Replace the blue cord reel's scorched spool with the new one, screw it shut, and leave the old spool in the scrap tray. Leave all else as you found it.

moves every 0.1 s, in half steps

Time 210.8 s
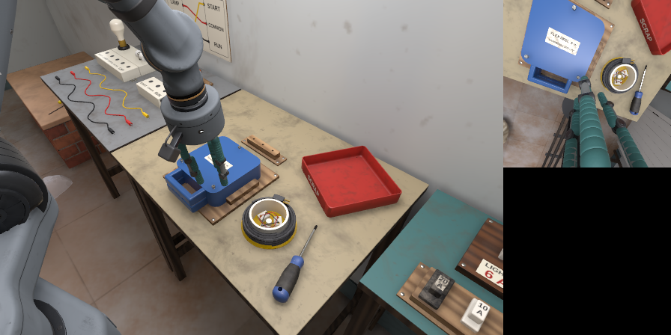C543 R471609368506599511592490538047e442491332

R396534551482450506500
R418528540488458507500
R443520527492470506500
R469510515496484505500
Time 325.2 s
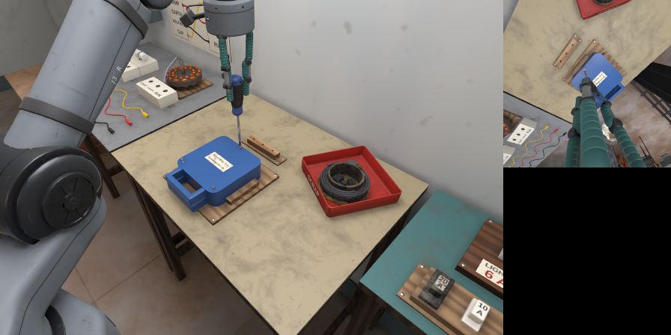C543 R486584412500600498567499426036e461513361

R496500495501386502500
R498500494500386500500
R497500492500386500500
R497500492501388502500e496484488
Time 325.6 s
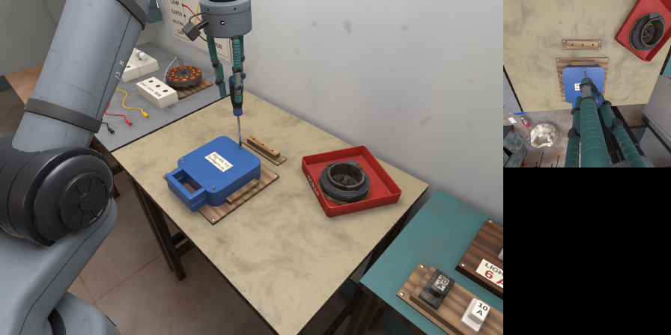C543 R485584410502600499600498502036e462509358

R500498493501386502500
R502500493501386502500
R505500494501386502500
R508500494500388500500
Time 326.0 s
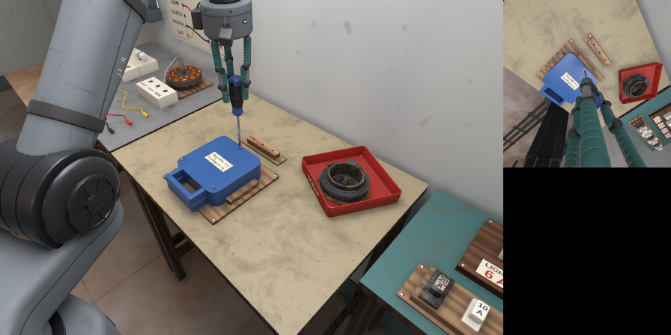C543 R486584409502600500564499577036e463506355

R506500495500394500500
R502502499500432500500
R500506500
R500508500
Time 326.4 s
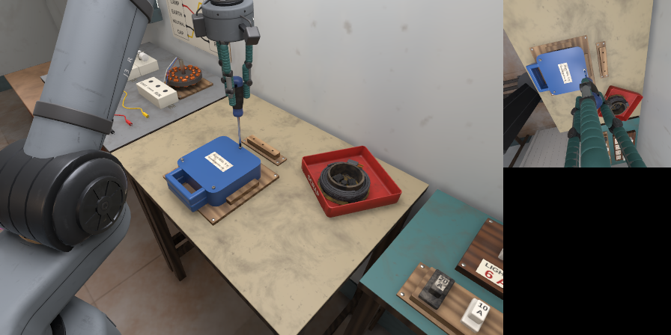C543 R487585409502600501528499596036e464506354

R499508498
hold
R502504499500500500500
hold
hold
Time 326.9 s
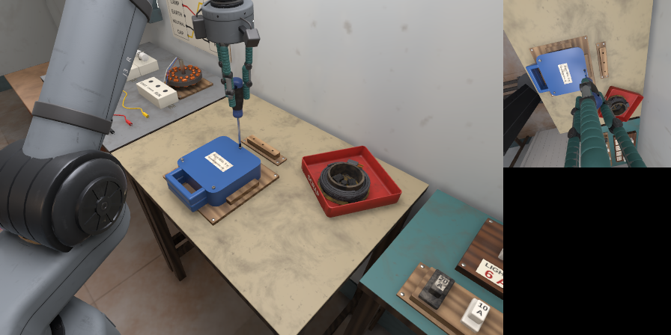C543 R487585409502600502529498596036e464505354

R500504500
hold
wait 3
R498504501500544500500
R497506502498588501500
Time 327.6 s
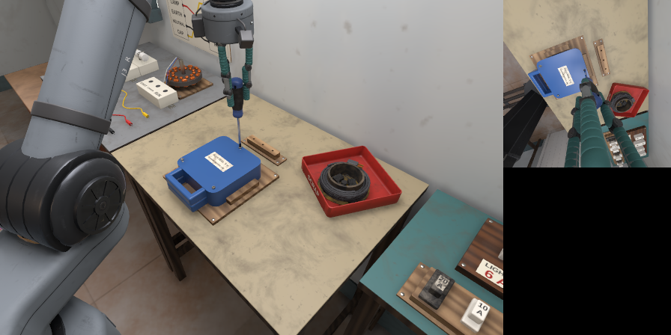C543 R486585409502600501548498587036e464505354

R495506506497606500500
R495506506497608500500
R498506507499608498500
R499506506500608500500
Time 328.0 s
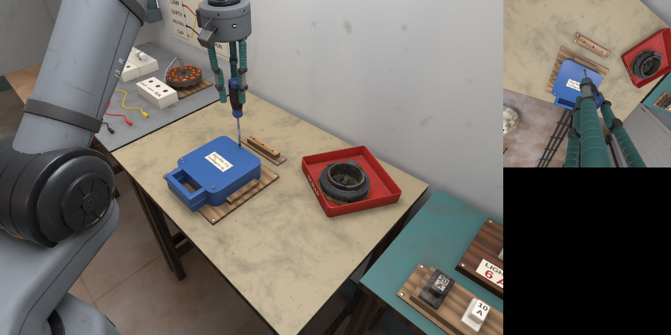C543 R485585410502600499596498526036e462507357

R502506506500608500500
R502506506499608498500
R503506508497608500500
R505506506499606498500
